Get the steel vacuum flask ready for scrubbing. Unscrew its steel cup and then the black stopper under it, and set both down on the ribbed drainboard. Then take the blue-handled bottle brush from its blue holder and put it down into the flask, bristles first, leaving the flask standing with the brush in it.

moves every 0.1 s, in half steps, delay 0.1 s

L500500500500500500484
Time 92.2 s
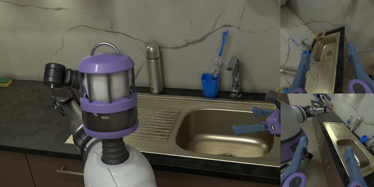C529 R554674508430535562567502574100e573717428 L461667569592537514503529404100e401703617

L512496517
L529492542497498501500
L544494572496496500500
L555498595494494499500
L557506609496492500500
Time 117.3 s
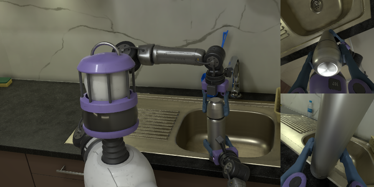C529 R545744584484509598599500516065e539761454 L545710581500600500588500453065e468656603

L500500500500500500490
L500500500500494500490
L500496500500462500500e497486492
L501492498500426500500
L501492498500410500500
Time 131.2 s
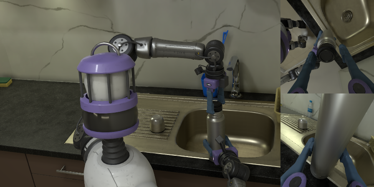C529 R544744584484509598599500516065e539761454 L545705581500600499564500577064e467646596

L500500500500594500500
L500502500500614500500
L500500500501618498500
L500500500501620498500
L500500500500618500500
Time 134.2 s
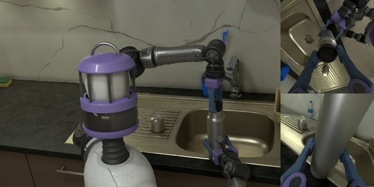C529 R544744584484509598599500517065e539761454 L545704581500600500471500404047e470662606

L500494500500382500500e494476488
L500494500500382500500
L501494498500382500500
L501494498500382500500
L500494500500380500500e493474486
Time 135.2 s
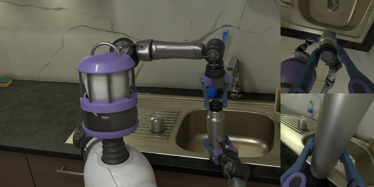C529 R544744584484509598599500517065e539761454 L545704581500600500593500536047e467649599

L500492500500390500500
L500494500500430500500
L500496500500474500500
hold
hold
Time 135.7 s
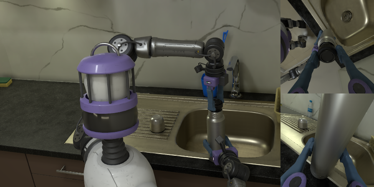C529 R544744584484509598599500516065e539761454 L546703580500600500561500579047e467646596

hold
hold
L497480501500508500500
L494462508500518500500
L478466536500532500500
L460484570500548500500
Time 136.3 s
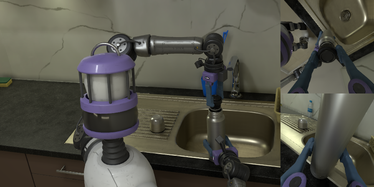C529 R544744584484509598599500516065e539761454 L543697584500600500572500570047e464646597

L448500595500558500500
L442510603500560500500
L442522603502558501500e441536545
L444536600502552501500e445538541
L446550596502542501500e449542538
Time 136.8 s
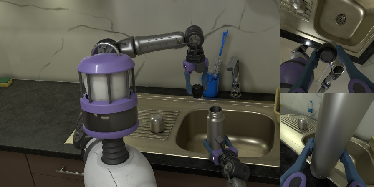C529 R544744584484509598599500516065e539761454 L529701611500600500597500523047e449656610

L449560593500536500500
L451564590500534500500e457560535
L451564590502532501500e459562531
L449566589502530501500e460554523
L451564590500530500500
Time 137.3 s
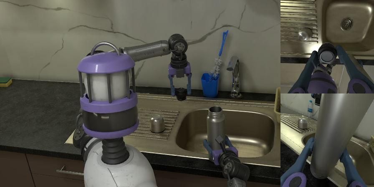C529 R544744584484509598599500516065e539761454 L515719636500600500600500492047e437671619

L451566590500532500500e468554516
L451566590503532499500e473550514
L449566589503530499500e482534509
L452566583500530500500
L461572568502528501500
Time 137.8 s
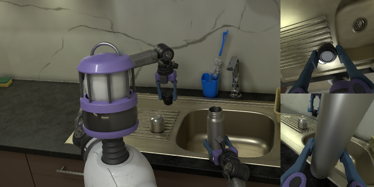C529 R544744584484509598599500516065e539761454 L501737661500600499593500463047e431682622

L472578551503526499500
L487572527501520498500
L497560507500512500500e503526504
L500544500502506501500e501520503
L500528500e499514502
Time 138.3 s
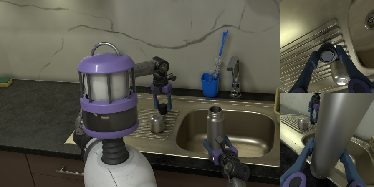C529 R544744584484509598599500516065e539761454 L497755668499600500586500449047e432689623

L500512500e500504500
hold
L501500498
hold
hold
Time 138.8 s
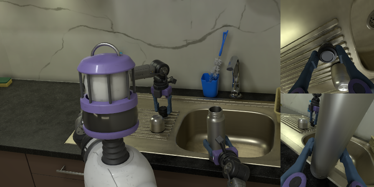C529 R544744584484509598599500516065e539761454 L498757668500600500586500449047e432690623

hold
L500502500500500500525
hold
hold
L500500500
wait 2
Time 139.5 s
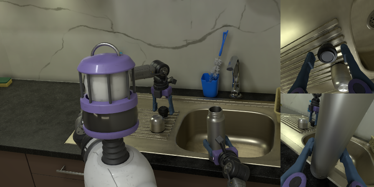C529 R544744584484509598599500516065e539761454 L498757668500600500586500449072e432690623

L500488500
L500466500503500499500
L507440503509502495486
L521416508517504488500
L546408515530510483500
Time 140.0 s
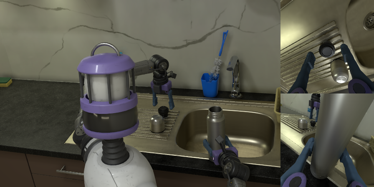C529 R544744584484509598599500516065e539761454 L500745669504600507585500448071e429687623

L578414526544516477500
L602422533553520472500
L608424533556522471500
L608424533558522470500e521484499
L608424533558522470500e526480497
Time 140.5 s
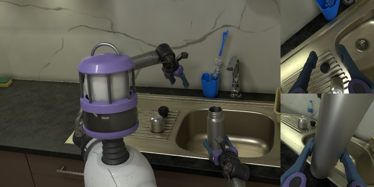C529 R544744584484509598599500516065e539761454 L526723677533581548575508435058e432683622

L603426531556520471500
L595430529553516472500
L577444523544514477500
L557462516530510483500
L533476509519506489500
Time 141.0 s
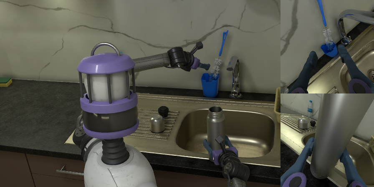C529 R544744584484509598599500516065e539761454 L548706683556546569569521431058e441681622

L514490502
hold
hold
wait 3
L499500502
hold
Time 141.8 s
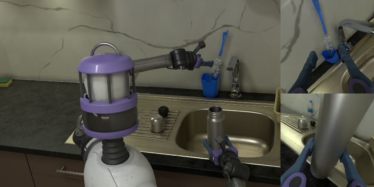C529 R544744584484509598599500516065e539761454 L550705684557543570569522431058e442681622

L499500502
hold
hold
L508510511502498501500
L518522524
L529536536500496500500
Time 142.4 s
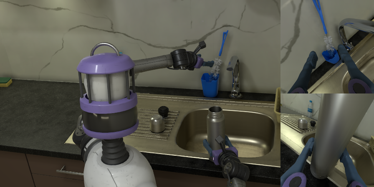C529 R544744584484509598599500516065e539761454 L552707687557542571569523431058e445682621

L537544544500494500500
L539546547
L540546550502496501500
L538540551
L537532548500498500500
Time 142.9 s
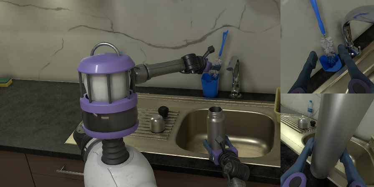C529 R544744584484509598599500516065e539761454 L563719700553543573572523434058e465689617

L529522541
L522516528
L510508516
hold
hold
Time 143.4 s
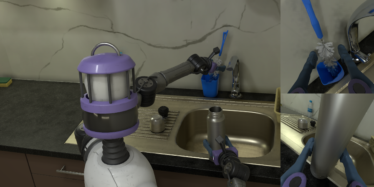C529 R544744584484509598599500516065e539761454 L567723706553543573572523434058e481697610

L500500500502500501460
L501500498500500500460
L501500498500500500460
L500498500500500500465
hold
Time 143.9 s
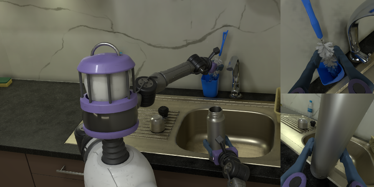C529 R544744584484509598599500516065e539761454 L567723706553543573572523434034e481697610

hold
L497500501501500498500
L492498503500504496500
L487498505496508489500
L478498505494514484500
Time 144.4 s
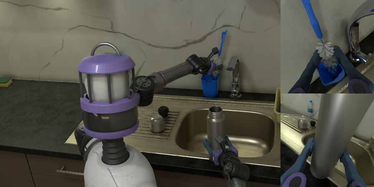C529 R544744584484509598599500516065e539761454 L566723707557541571571520432033e476697613

L473498505492518480500
L471498506490520480500
L471498506491518482500
L476498504493514486500
L486498502496510489523
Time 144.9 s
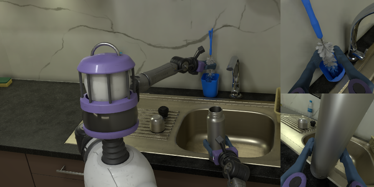C529 R544744584484509598599500516065e539761454 L559723709574535558561502421033e462701619

L493498501498506495500
hold
hold
L500500500
hold
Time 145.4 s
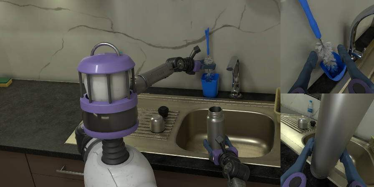C529 R544744584484509598599500516065e539761454 L558722709576534556559500419057e461702620

L501496498498498499500
L498478495496492503500
L494458493496486505492
L490436489493480506500e485428499
L488426488491474505500e493426497
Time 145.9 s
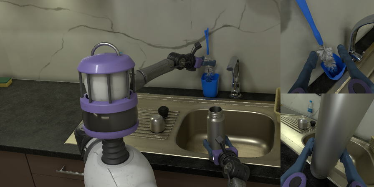C529 R544744584484509598599500516065e539761454 L557714707569538561566499425057e459692620

L485416489492470503500e498432490
L484410486496468500500e501442489
L485418489498472499500
L491438491499478497500
L495466496
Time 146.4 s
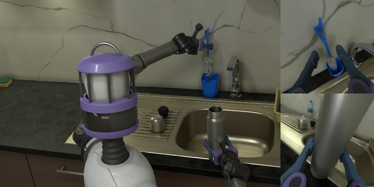C529 R544744584484509598599500516065e539761454 L553693704551541576583497445049e459678618

L499488497500496500500
hold
hold
hold
L500500500
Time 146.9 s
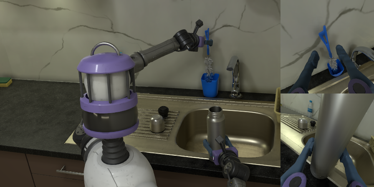C529 R544744584484509598599500516065e539761454 L553691704550541576584497446049e459678617

hold
L503500499
hold
hold
hold
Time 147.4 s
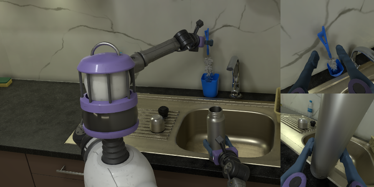C529 R544744584484509598599500516065e539761454 L553691704550541576584497446049e460678617

hold
L506488512500500500492
L513476524501500498500
L516472527503500499500
L513476524
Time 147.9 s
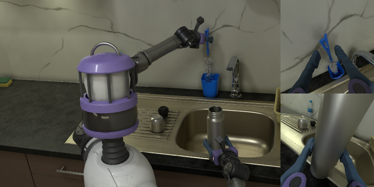C529 R544744584484509598599500516065e539761454 L556687708550540577584497446041e468678614

L507486514
hold
L499500502501498498500
L500500500501498498460
hold
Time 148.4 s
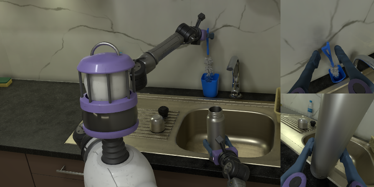C529 R544744584484509598599500516065e539761454 L557686710550539577585497447041e473679612

hold
hold
hold
hold
hold
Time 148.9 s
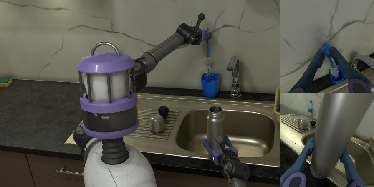C529 R544744584484509598599500516065e539761454 L557685710550539577585497447015e473679612

hold
L498478495503500499500
L495454487505500498500
L491428476508500497500
L489412466511502496500
L486406460513500495500
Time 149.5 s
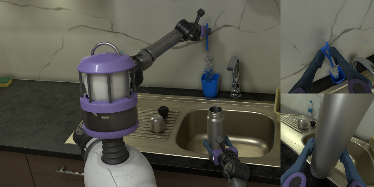C529 R544744584484509598599500516065e539761454 L556674706551534579585498447015e466672613

L487412458516500494500
L489430466513500495500
L491452476510500498500
L495476487
hold
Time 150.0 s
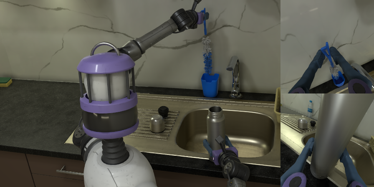C529 R544744584484509598599500516065e539761454 L553655697552523582584501446015e457666613

hold
L502500501501500498500
L500500500
hold
L499500497500502500500
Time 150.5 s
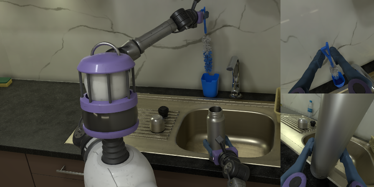C529 R544744584484509598599500516065e539761454 L552655697552523582584501447015e457666614

L500498478499506502500
L496494452497514501500e457490506
L493492421497524501500e432494512
L492492396495530502500e423498512
L490492380495536502500
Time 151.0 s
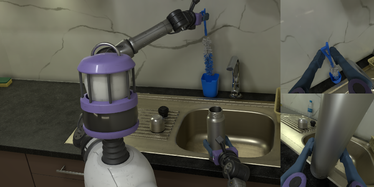C529 R544744584484509598599500516065e539761454 L551654684562524575577501436015e444665616

L493490370494538504500
L492484368496540505500
L493478366496542505500
L495466369496542505500e469496496
L498456373496540505500e484486492
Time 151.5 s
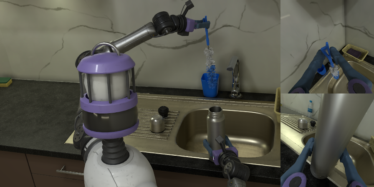C529 R544744584484509598599500516065e539761454 L549650649583530547549499413015e430667617

L499444376496540505500e497480492
L501436381497542505500e510474489
L501428385497542505500
L503426386498540504500
L501434381498538504500
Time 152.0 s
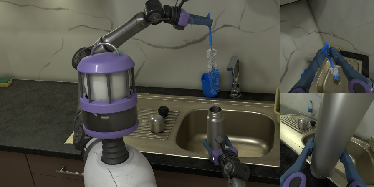C529 R544744584484509598599500516065e539761454 L548634617593535512514498401015e433660614

L497450379498536504500
L493472384498532504500e518478486
L493490393498528504500e510484489
L493498417499522502500
L495500445499514502500
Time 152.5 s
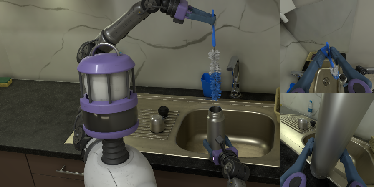C529 R544744584484509598599500516065e539761454 L547624586591538484484497401015e437654611

L498502472499508502500
hold
hold
hold
hold
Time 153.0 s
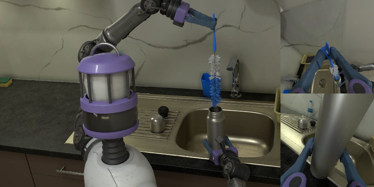C529 R544744584484509598599500516065e539761454 L547625581590539479479496402015e438654610

L497512501503500499500
L493524501
L495530502
L497530501
L501532498
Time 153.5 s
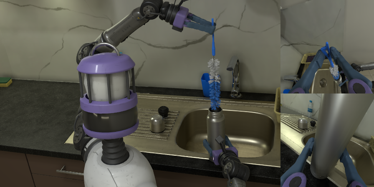C529 R544744584484509598599500516065e539761454 L546631581590539480479498402015e435657613

L500534500
L498550499
L498568499e477528516
L500584500e474534517
L500592500e475538515
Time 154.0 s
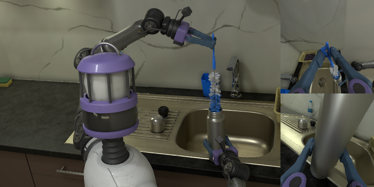C529 R544744584484509598599500516065e539761454 L546647581590539480479498402015e431665616

L500594500
L500592500
L500592500
L500588500
L498572499
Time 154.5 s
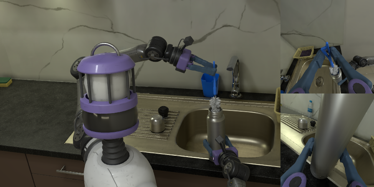C529 R544744584484509598599500516065e539761454 L546672581590539480479498402015e425676620

L498554499
L500540500e493508501
L500532500
L500516500
hold
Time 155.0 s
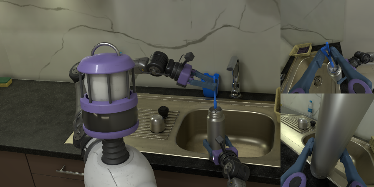C529 R544744584484509598599500516065e539761454 L546683581590539480479497402015e423679621

hold
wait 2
L498500499500500500540
L498500499500500500540
L500500500500500500540
L500500500500500500540
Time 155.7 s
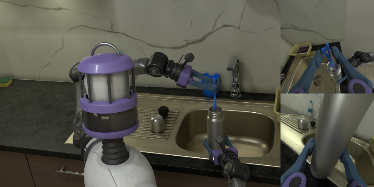C529 R544744584484509598599500516065e539761454 L546683581590539480479497402047e423679621

L500500500500500500537
hold
hold
hold
L500502500
L501520498
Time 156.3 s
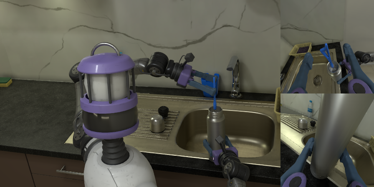C529 R544744584484509598599500516065e539761454 L546683581590539480479497402084e423679621

L503544499
L504564500502498501500
L505580498
L504586497501498503500
L504586497503496504500e507512503
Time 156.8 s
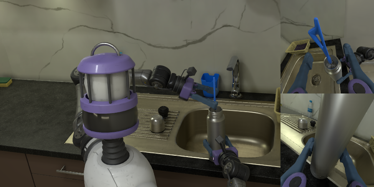C529 R544744584484509598599500516065e539761454 L547701581590540481480498402084e424684622

L505586498
L506586496502498501500
L504582500
L503572499502498501500
L501552498
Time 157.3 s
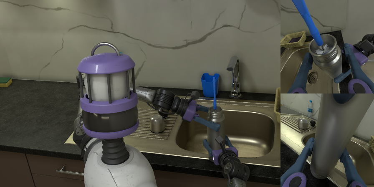C529 R544744584484509598599500516065e539761454 L548723580590542484483500401084e427691623

L501534498
L501516498
hold
hold
L500500500499500502460
L500500500499500502460
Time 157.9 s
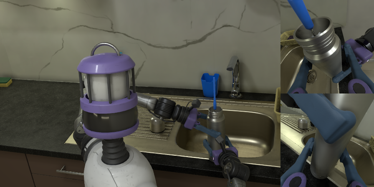C529 R544744584484509598599500516065e539761454 L548728580590542484483500401084e428693624

L500498500502500501460
hold
L500500500500500500460
L500500500500500500490
L500500500500500500490
